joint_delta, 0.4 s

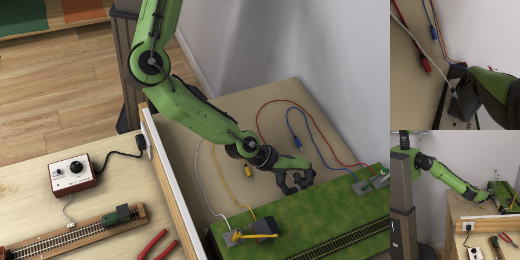R joints -22 67 81 4 20, 472 -585 43, 52 -51 -69, 82 53 22, 6, tips 19 31 107, 18 59 107, 6 45 63, -10 43 55. Torso joints 708. Base. Camera 198 -984 841, -3 56 -83, 98 16 7

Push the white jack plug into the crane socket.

R492510513485509504t499498500i499505500m500498509r500498508 T496 B500500500
